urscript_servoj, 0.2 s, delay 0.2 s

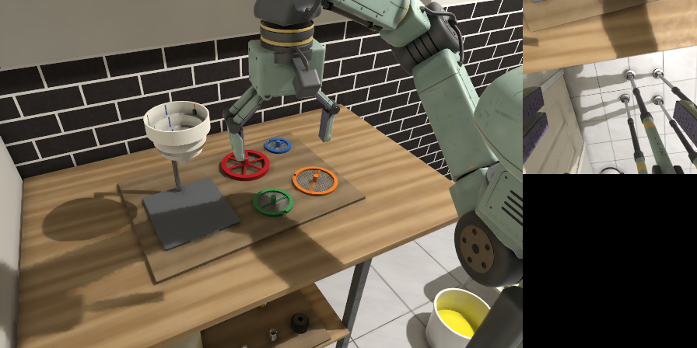R joints 7 120 -53 105 -48 112 -63, 402 294 1109, 0 0 -100, 0 -100 0, 120. Torso joints 580. Base. Camera -26 447 1403, 76 -22 -61, -27 -96 0
servoj([0.1148, 2.0968, -0.9183, 1.8321, -0.8358, 1.9580, -1.0923])
rq_move(0)
set_torso([0.580])
set_base([0.000, 0.000, 0.0000])

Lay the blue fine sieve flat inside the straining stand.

servoj([0.1166, 2.0962, -0.9163, 1.8335, -0.8356, 1.9578, -1.0921])
set_base([0.003, 0.012, -0.0003])
